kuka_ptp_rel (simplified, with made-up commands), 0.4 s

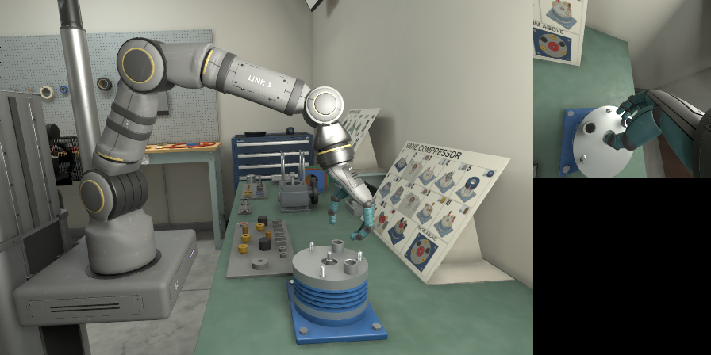R joints 26 21 18 93 -19 54 44, 510 -93 163, -23 25 -94, 67 -66 -34, 36, tips 13 15 104, 20 64 105, 5 65 105. Torso joints 487. Base. Camera 363 -629 368, 2 98 -20, 100 -2 -4

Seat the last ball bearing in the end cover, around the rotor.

PTP_REL {A1 -5.85, A2 -2.97, A3 6.23, A4 5.04, A5 -0.65, A6 -6.01, A7 -9.03}
GRIP(37.9)
